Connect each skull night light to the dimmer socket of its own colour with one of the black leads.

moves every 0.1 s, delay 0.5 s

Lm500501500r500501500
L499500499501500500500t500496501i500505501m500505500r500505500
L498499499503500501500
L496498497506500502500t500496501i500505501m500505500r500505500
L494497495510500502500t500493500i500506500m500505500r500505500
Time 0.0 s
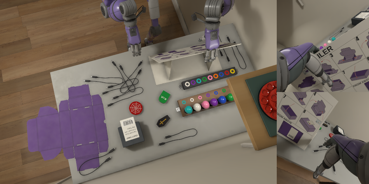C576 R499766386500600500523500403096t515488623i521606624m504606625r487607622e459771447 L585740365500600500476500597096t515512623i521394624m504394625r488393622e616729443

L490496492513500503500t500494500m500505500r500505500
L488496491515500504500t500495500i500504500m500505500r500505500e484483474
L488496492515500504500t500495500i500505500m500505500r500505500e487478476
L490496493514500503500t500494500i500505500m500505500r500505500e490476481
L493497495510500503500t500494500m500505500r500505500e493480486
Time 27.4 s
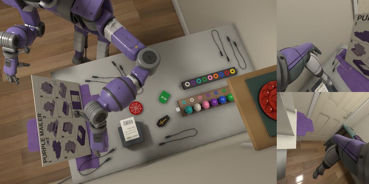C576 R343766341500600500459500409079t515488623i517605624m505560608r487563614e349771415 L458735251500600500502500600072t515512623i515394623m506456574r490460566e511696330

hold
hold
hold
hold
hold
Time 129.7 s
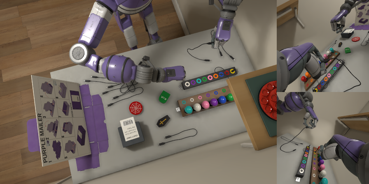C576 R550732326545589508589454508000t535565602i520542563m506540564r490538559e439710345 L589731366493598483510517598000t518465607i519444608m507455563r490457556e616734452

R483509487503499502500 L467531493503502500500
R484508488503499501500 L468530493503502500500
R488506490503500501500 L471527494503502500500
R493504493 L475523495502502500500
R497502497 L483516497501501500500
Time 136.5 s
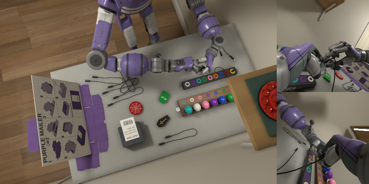C576 R574758347561579488578444527013t515527624i515565625m506544575r490541566e453729349 L576762345412529462473536589000t518465607i519445608m507455563r490457556e585758452

Rt500504500i501495500
Rt500504500i501495500
Rt500504500i500499500
Rt500504500
Rt500504500
Rt500505500
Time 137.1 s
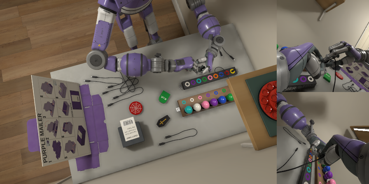C576 R574758347561579488578444527005t515532624i516560626m506544575r490541566e453729349 L576762345412529462473536589000t518465607i519445608m507455563r490457556e585758452

Rt500503499i501494499m500500499r500500499
Rt501510496i502487496m500500497r500500497
Rt501516494i503480493
Rt501517493i503480492m500500497r500500497
Rm500500497r500500497
Rt502517494m500500497
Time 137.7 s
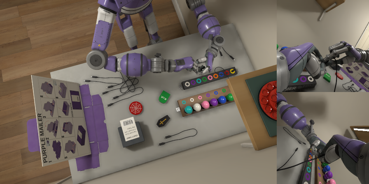C576 R574758347561579488578444527000t515538625i516560626m506544575r490541566e453729349 L576762345412529462473536589000t518465607i519445608m507455563r490457556e585758452

Rm500500497r500500497
Rm500500497r500500497
Lt500496498i501505496
Rm500500497r500501497 Lt500501500i500501500
Li500499500
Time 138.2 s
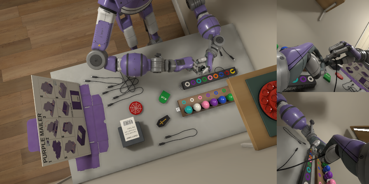C576 R574758347561579488578444527000t515538624i516558626m506544570r490541561e453729349 L576762345412529462473536589000t518465607i519445608m507455563r490457556e585758452

Rm500500497 Lt500502500i500498500
Rm500500497r499501499 Lt500502500i500497500
Lt500503500i500497500
Lt500506500i499493500m500501504r500502504
Lt500504500m500501506r500503506
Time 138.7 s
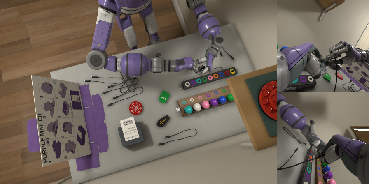C576 R574758347561579488578444527000t515538624i516558626m507544566r490541557e453729349 L576762345412529462473536589001t518466607i519444608m507455563r490457556e585758452

Li499495500m500500506r500502507
Lm500500506r500501506
Lm500500505r500500504
Lm500501504r500500503
hold
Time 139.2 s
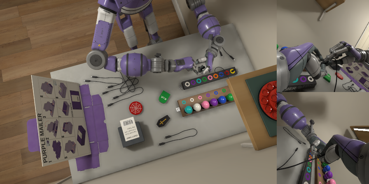C576 R574758347561579488578444527000t515538624i516558626m507544563r489542556e453729349 L576762345412529462473536589010t518471607i518437608m507456566r490459559e585758452

hold
L504501501m500500501
L510503502
L521507504501499499500
L532511508502499497500
L537513513506498491500
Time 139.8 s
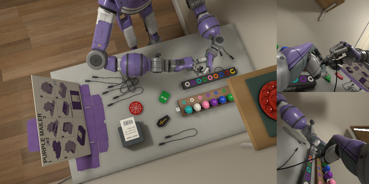C576 R574758347561579488578444527000t515538624i516558626m507544563r489542556e453729349 L576762345412529462473536589011t518471607i517435608m507457573r490459566e585758452

R500501501500500501500 L536512517510496484500
R500501502499500503500 L533510520513495479500
R500502503499500504500 L528510522515495476500
R499502504499499504500 L523509522516494475500
R499503505499499504500 L520509522516494475500
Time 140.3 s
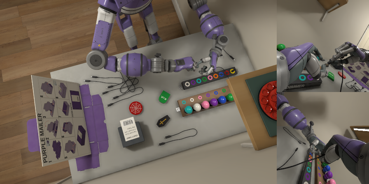C576 R574758347561579488578444527000t515538624i516558626m507544563r489542556e453729349 L586766347413532462473535590011t518471607i517435608m507457574r490459566e591755453

R500502505499499504500 L518509522516494475500
R500503505500499505500 L516511521516495475500
R499503505499499505500 L514513521517495474500
R499503506499499505500 L512514519516494474500
R499503506499499506500 L510516517515494475500
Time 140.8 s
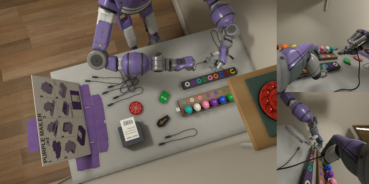C576 R574759348556582488581449529000t515538624i516558626m507544563r489542556e454730349 L603773358439572468476521595011t518471607i517435608m507457574r490459566e605748468

R499503505499499506500 L508519513513495479500
R500502505499499505500 L506520508509497485500
R500502504499499504500 L503519504
L500514502
L500506501
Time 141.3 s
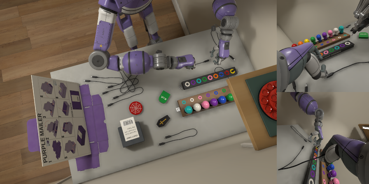C576 R573761351549586488585456531000t515538624i516558626m507544563r489542556e456731349 L612780370482598489472505596011t518471607i517435608m507457574r490459566e609743473

hold
hold
hold
hold
hold
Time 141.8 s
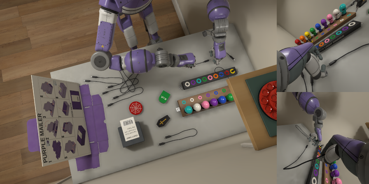C576 R573762353543589487587463533000t515538624i516558626m507544563r489542556e458731348 L615789374499600499469500595011t518471607i517435608m507457574r490459566e607745472

hold
L499502499
L497504499501499500500
L492508499
L489511499501500499500
L490514499
L494514499
L497511499
L499507499
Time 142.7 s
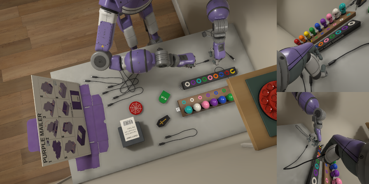C576 R573762353543589487587463532000t515538624i516558626m507544563r489542556e458731348 L614790374500600500468500595011t518471607i517435608m507457574r490459566e606746472

L500504500
hold
hold
Lt500495500i501505501
L500501501
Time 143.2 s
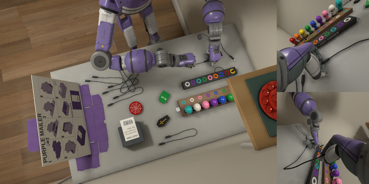C576 R573762353543589487587463532000t515538624i516558626m507544563r489542556e458731348 L610797373500600501469499595011t518471607i517435608m507457574r490459566e603749471

hold
Li500505500
Lt500499500i500505500
Lt500498500i500505500
Lt500500499i500501499
Lt501497497i501503497m500500498r500500498
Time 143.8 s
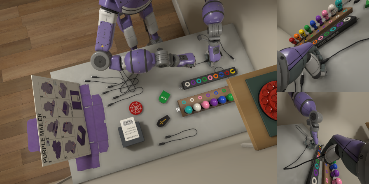C576 R573762353543589487587463532000t515538624i516558626m507544563r489542556e458731348 L610797373500600500469500595004t518467607i518439608m507457574r490459566e603749471

Lt501493496i502507496m500500497r500500497
Lt501492496m500500497
Lt500492496i501508497m500500497r500500497
L500501500t500492497m500500497r500500497
Lt500496499i500504499m500500497
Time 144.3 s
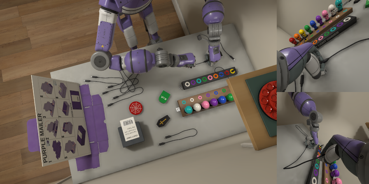C576 R573762353543589487587463532000t515538624i516558626m507544563r489542556e458731348 L610797373500600500469500595002t518466607i518443608m507457574r490459566e603749471

Lt501497499i500503499m500500497r500499497
Lr500499499
hold
Lm500500501r500500501
L500498500
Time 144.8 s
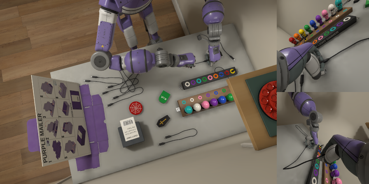C576 R573762353543589487587463532000t515538624i516558626m507544563r489542556e458731348 L610797373500600501469500595000t517465605i519444607m507456569r490459561e603749471

R500499499 L500492500
R499496496499500501500 L496481499499501501500
R499493493499499502500 L489469497497503502500t500496499i501504498
R498491491499499502500 L477465495495505504500t500495499i501505498
R498491490498499503500 L465467493494507506500t500495498i501506497m500499499r500500499
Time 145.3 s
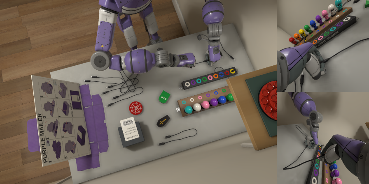C576 R573762353543589487587463532000t515538624i516558626m507544563r489542556e458731348 L610797373500600501469499595000t518465606i519444607m507457568r490459560e603749471

R498490489498499503500 L455472491492509507500t500494498i501507497
R498490490498499502500 L451477489492510508500t500493497i501508496m500499498r500499498
R497490490498499502500 L448480489492510508500m500500498
R497491490499500502500 L449482489492509508500t501491496i502509495r500499498
R498491490499500502500 L448483489491510508500
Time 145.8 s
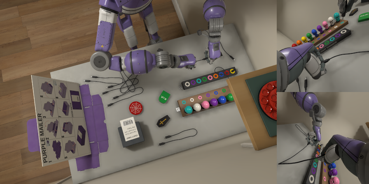C576 R572758349540590485588467534000t515538624i516558626m507544563r489542556e458727346 L601782371495600494475504597000t518465606i519444608m507456568r490459560e605747471

R498491490498499502500 L448483488491510508500t501490495i502510494m500500498
R498491491498499503500 L452482489491509508500
R498493492 L459484491492509507500
R499494494 L469486494494507506500m500499499r500499499
R500496496500500501500 L481490496496505504500
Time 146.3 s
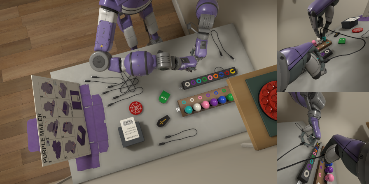C576 R570753344537591483589471536000t515538624i516558626m507544563r489542556e459723343 L573771365479596482491517598000t518464606i519444609m507456565r490457557e599752467

R500498497 L490494497
L497498499499501501500
R500500500499500500500 L499500500
hold
hold
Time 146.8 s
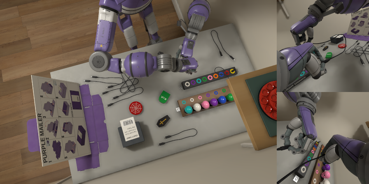C576 R569750340534592482589474537000t515538624i516558626m507544563r489542556e459720341 L554763361466590474502528596000t518464606i519444608m507455563r490457556e593755462

R500500500
hold
B502502504
B507508515
B514516532
